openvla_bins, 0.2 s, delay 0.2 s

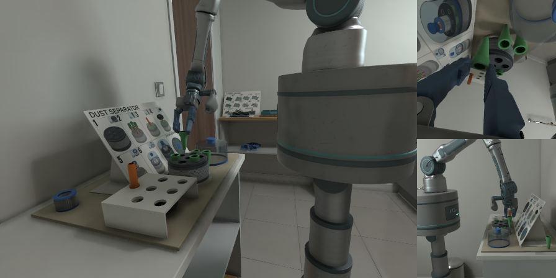R -85 -34 800, -11 90 -42, 97 0 -26, 31. Base. Camera 1177, -6 -97 -23

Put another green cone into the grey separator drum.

126 128 107 128 128 128 70 128 128 128
